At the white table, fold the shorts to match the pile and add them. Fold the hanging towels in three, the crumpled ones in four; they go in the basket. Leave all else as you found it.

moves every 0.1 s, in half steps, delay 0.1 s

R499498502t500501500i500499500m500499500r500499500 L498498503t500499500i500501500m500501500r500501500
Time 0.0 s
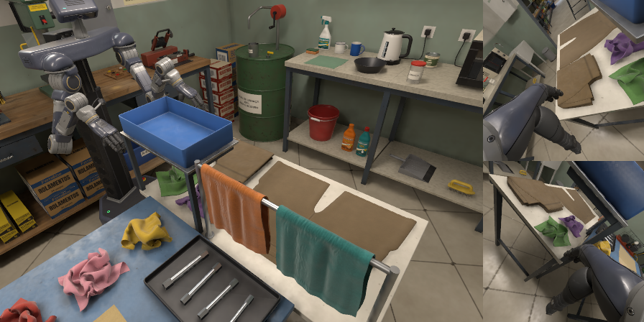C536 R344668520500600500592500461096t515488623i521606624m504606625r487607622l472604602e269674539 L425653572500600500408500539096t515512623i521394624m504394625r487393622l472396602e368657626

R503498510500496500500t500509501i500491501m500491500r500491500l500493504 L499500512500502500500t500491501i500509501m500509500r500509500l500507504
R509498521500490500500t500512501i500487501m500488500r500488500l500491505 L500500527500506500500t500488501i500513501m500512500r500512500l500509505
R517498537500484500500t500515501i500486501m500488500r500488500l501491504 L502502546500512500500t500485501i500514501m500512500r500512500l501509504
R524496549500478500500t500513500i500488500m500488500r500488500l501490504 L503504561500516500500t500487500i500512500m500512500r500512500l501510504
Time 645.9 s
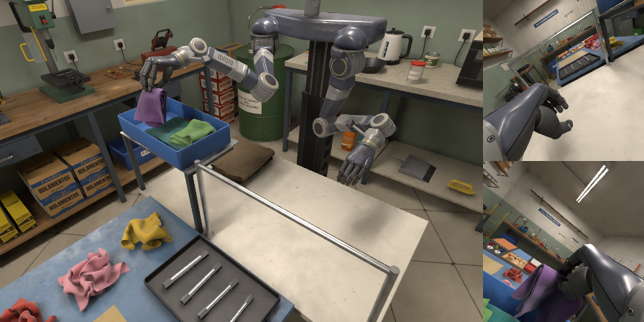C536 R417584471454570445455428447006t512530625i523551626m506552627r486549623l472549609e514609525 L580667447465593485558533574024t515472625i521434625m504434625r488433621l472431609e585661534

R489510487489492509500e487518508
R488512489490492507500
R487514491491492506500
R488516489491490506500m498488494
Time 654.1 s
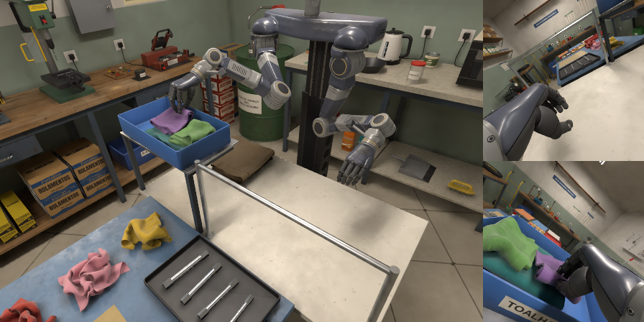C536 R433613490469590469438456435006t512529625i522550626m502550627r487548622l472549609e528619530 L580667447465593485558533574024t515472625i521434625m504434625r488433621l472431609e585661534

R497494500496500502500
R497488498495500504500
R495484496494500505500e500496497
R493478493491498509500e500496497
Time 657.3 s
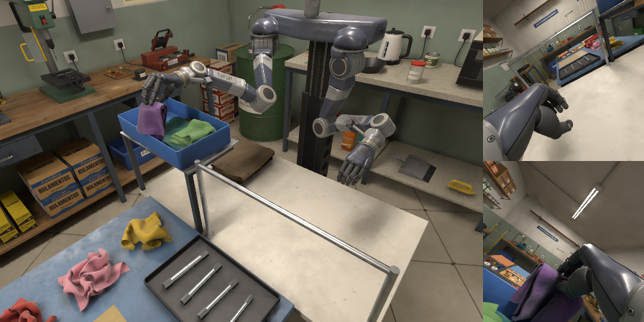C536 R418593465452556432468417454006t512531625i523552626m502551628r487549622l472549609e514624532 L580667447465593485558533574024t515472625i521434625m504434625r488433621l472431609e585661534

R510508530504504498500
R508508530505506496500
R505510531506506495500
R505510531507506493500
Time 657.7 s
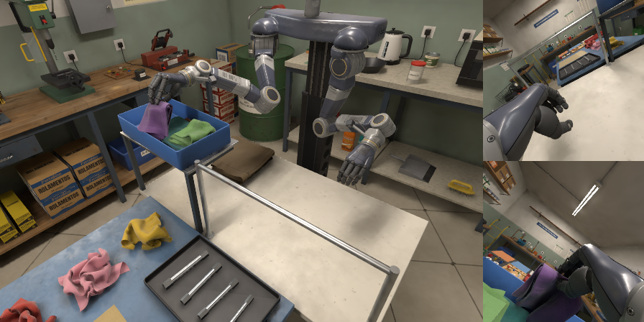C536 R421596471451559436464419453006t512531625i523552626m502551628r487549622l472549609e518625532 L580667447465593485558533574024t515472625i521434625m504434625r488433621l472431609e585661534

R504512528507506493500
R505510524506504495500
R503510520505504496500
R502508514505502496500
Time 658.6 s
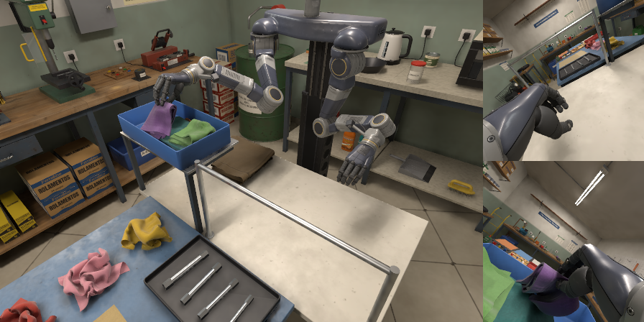C536 R422600478452567443457426448006t512530625i523551626m502551627r487548622l472549609e520625532 L580667447465593485558533574024t515472625i521434625m504434625r488433621l472431609e585661534

R498482499
R496474495
R493470493e493472485
R490468493500502500500e492468484
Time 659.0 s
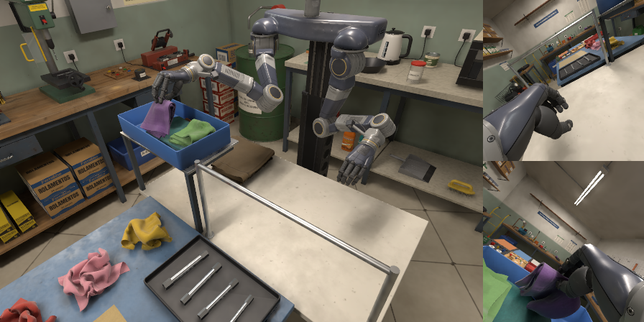C536 R422597477452567443457426449006t512530625i523551626m502551627r487548622l472549609e520623531 L580667447465593485558534574024t515472625i521434625m504434625r488433621l472431609e585661534

R489466492e491470486
R488466489
R488468486497502500500
R486470485
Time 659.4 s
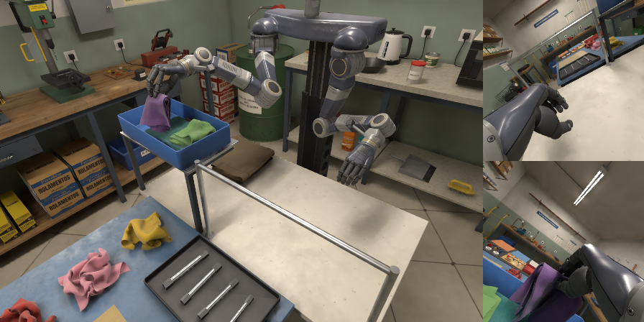C536 R419590475452567444457426449006t512530625i523551626m502551627r487548622l472549609e517616527 L580667447465593485558534574024t515472625i521434625m504434625r488433621l472431609e585661534

R485468484500502500500
R483468483
R481470482500502500500
R480474480
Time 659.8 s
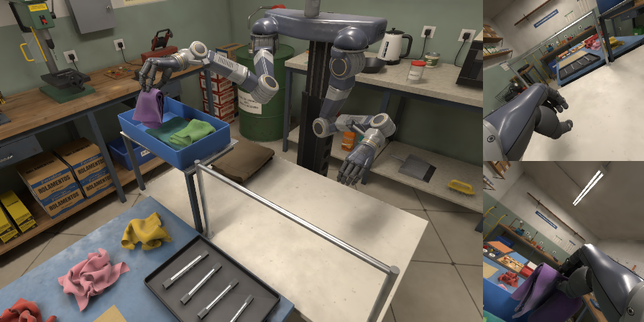C536 R416583470451567444456426449006t512530625i523551626m502551627r487548622l472549609e514610525 L580667447465593485558534574024t515472625i521434625m504434625r488433621l472431609e585661534

R478478479499502502500
R478486479e484474495
R479494478e482478497
R478496476
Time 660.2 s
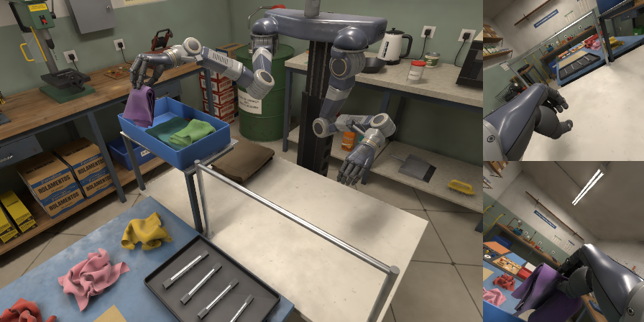C536 R411579465450567445456426450006t512530625i523551626m502551627r487548622l472549609e510604524 L580667447465593485558534574024t515472625i521434625m504434625r488433621l472431609e585661534

R476498475497500500500
R474498474496500502500
R474500474496500502500
R478498476496500502500
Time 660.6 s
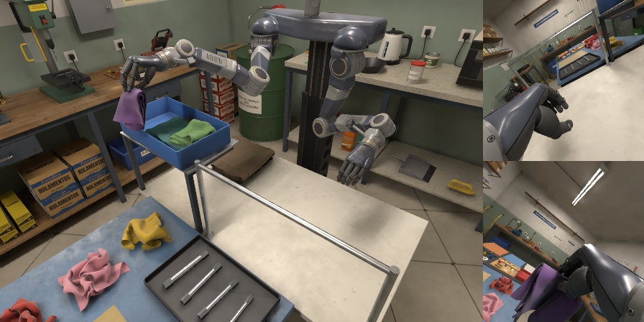C536 R405579459450566444456425451006t512530625i523551626m502551627r487548622l472549609e504601525 L580667447465593485558534574024t515472625i521434625m504434625r488433621l472431609e585661534

R479500478496500502500
R480508480495502504500
R481516482
R483528483498500503500
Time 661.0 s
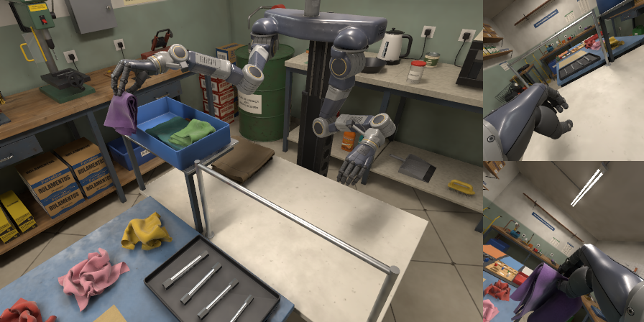C536 R400580453448564443457423453006t512530625i523552626m502551628r487548622l472549609e499600526 L580667447465593485558534574024t515472625i521434625m504434625r488433621l472431609e585661534

R485534487496500505500
R493536493
R498536499
R502538504e501524506
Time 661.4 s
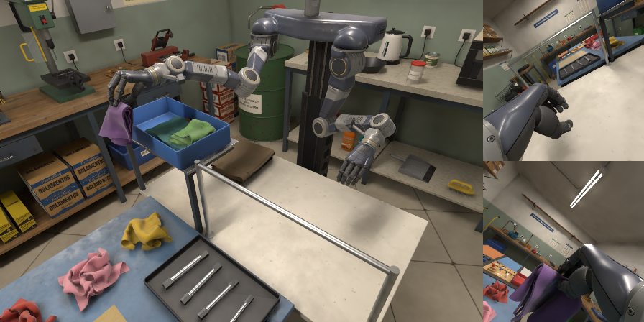C536 R397587449447562442459421454006t512531625i523552626m502551628r487549622l472549609e496604527 L580667447465593485558533574024t515472625i521434625m504434625r488433621l472431609e585661534

R504540508e504526505
R506532509e505526506
R507524510e506522505
R514516518e515522503
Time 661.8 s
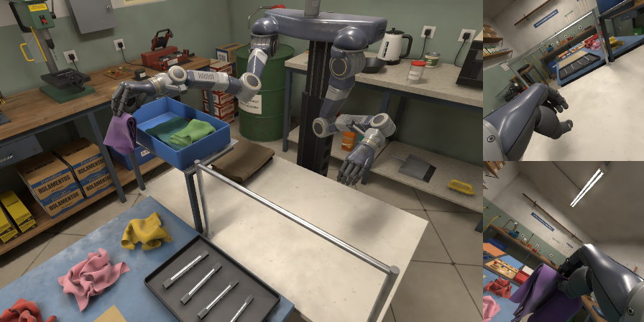C536 R397595450447562442459421454006t512531625i523552626m502551628r487549622l472549609e497609529 L580667447465593485558533574024t515472625i521434625m504434625r488433621l472431609e585661534

R523512526e522528504
R528508533e526530504
R530506534e528528506
R528506533e526524504
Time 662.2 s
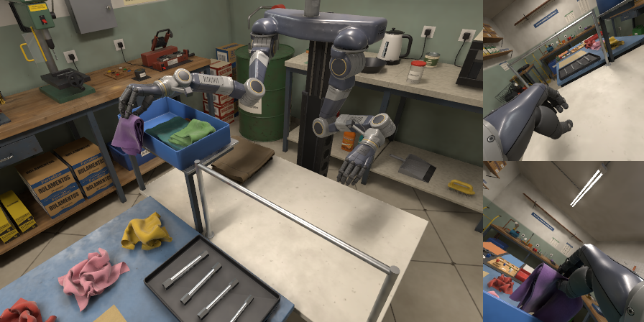C536 R401598455447562442459421454006t512531625i523552626m502551628r487549622l472549609e502615529 L580667447465593485558533574024t515472625i521434625m504434625r488433621l472431609e585661534

R525508530e525520503
R523510529501500498500e522518504
R523508529502500497500
R525508530504500495500
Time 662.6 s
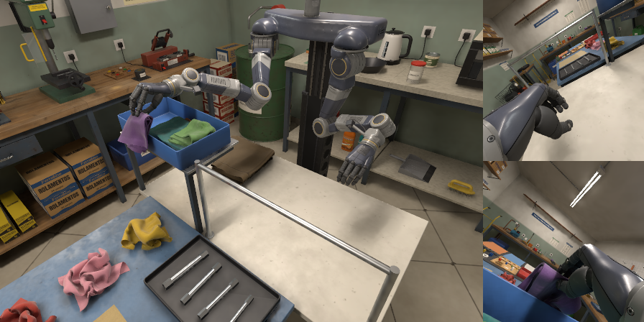C536 R407600461447562442459422454006t512531625i523552626m502551628r487549622l472549609e508620530 L580667447465593485558533574024t515472625i521434625m504434625r488433621l472431609e585661534

R525508530
R523510529502500497500
R523512529504500495500
R522512528506500495500
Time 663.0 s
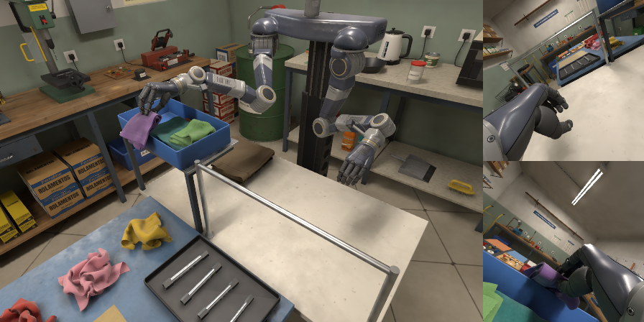C536 R412603467449565443457424452006t512530625i523551626m502551628r487548622l472549609e513624532 L580667447465593485558533574024t515472625i521434625m504434625r488433621l472431609e585661534

R520510524506500495500
R516508519505500496500
R511506515502500497500
R506504509
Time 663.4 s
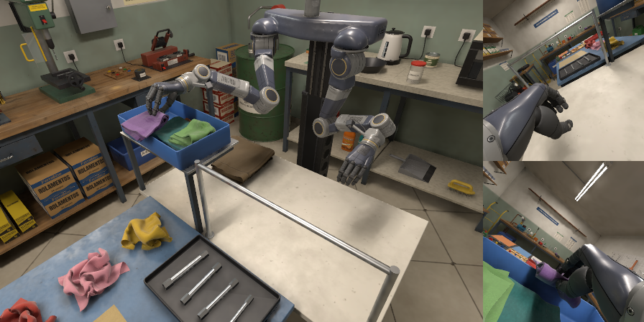C536 R417605472451569446454427449006t512530625i523551626m502551627r487548622l472549609e517626533 L580667447465593485558533574024t515472625i521434625m504434625r488433621l472431609e585661534

R501500506501500498500
hold
hold
hold
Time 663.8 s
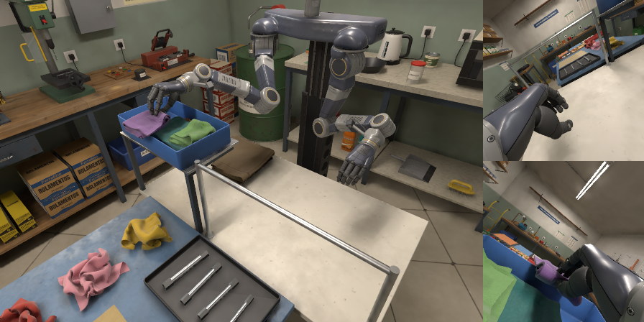C536 R417606473452570447453428448006t512530625i523551626m502551627r487548622l472549609e517626533 L580667447465593485558533574024t515472625i521434625m504434625r488433621l472431609e585661534

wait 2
R504500505
R506502509501500498500
R509504511502500497500
R511504515502500497500
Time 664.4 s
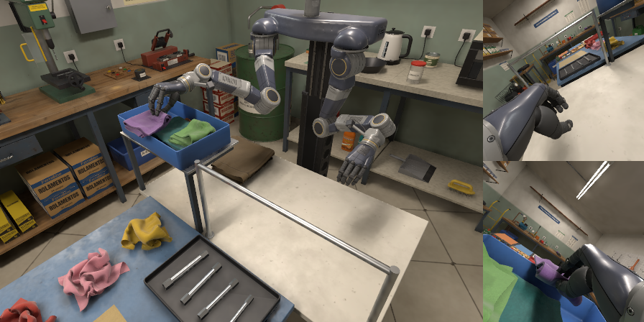C536 R418606473453570447453429448006t512530625i523551626m502551627r487548622l472549609e518627533 L580667447465593485558533574024t515472625i521434625m504434625r488433621l472431609e585661534

R512506518505502496500e511496498
R513506519505502496500e512494497
R514504518504500495500
R513506519506500495500
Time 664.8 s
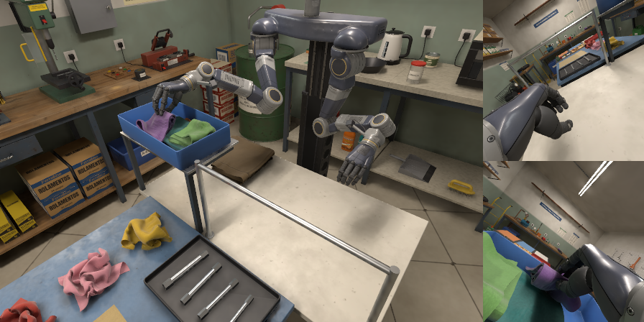C536 R421608477454573450451432446006t512530625i523551626m502551627r487548622l472549609e520626533 L580667447465593485558533574024t515472625i521434625m504434625r488433621l472431609e585661534

R513506519507500493500
R514506518506500495500
R514506518506500495500
R514506518507500493500
